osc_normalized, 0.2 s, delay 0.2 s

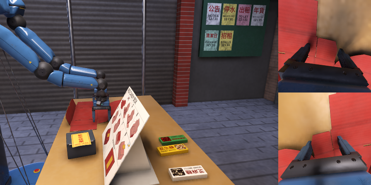R 604 -159 14, -3 0 -100, -100 0 3, 83. L 603 160 13, -3 0 -100, 100 0 -3, 93. Base. Camera 607 -1351 502, 19 95 -26, 98 -19 1

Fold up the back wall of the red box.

[-0.007, -0.001, 0.000, 0.002, 0.007, 0.004, -0.44, -0.007, 0.000, -0.005, 0.003, -0.007, 0.003, -0.44, 0.003, 0.000, -0.001]
